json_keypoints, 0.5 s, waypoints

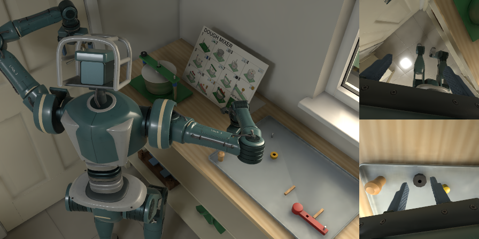R 251 -482 866, 1 0 -100, 90 -43 1, 47. L 356 218 1177, 0 0 -100, 0 -100 0, 110. Base. Camera -903 -449 2203, 68 13 -73, 18 -98 -1
{"right": {"points": [250.3, -481.5, 986.3, 220.9, -467.8, 866.0, 281.2, -496.5, 866.6]}, "left": {"points": [355.8, 217.6, 1297.1, 356.1, 152.8, 1177.0, 356.1, 282.8, 1177.2]}, "base": [0.0, 0.0, 0.000]}

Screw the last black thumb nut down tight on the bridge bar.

{"right": {"points": [251.4, -481.1, 986.3, 221.7, -467.5, 866.1, 281.9, -496.2, 866.5]}, "left": {"points": [357.0, 218.3, 1296.6, 357.1, 153.3, 1176.6, 357.1, 283.3, 1176.6]}, "base": [2.0, 0.7, 0.001]}
